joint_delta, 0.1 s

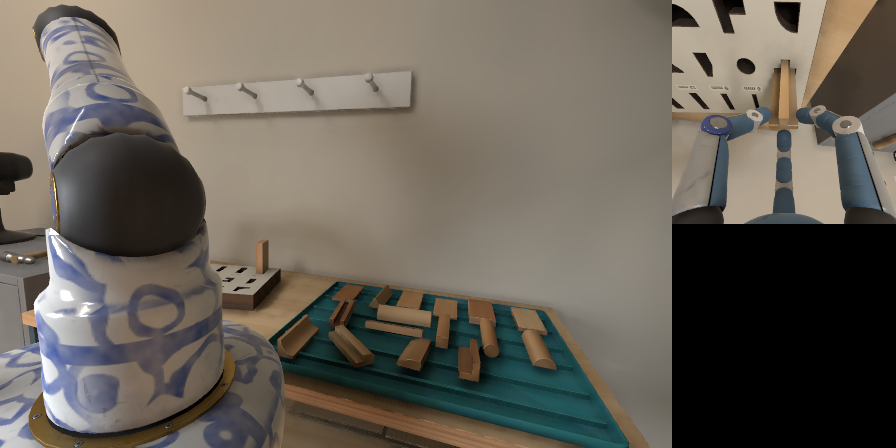R joints -64 49 -13 69 -10 44 -12, 481 513 136, 41 10 -90, 21 96 21, 27, tips 0 -25 146, 21 13 146, -13 8 143. Torso joints 586. Base. Camera -145 -261 314, 93 35 -15, 35 -93 3

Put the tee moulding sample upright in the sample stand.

R500505500502500494502485t500506498i495492497m500500500 B500500500
